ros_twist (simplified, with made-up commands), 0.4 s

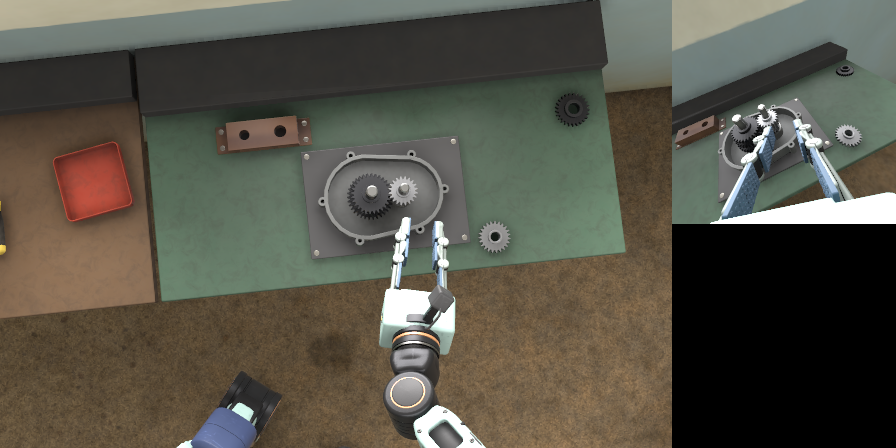R 511 62 102, 71 39 -58, 48 -88 -1, 34. Camera 370 102 1427, 6 5 -100, 58 -82 -1

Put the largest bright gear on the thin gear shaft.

twist: {linear: {x: 0.079, y: -0.152, z: -0.068}, angular: {x: 0.00, y: 0.02, z: -0.65}}
gripper: {position: 0.034}
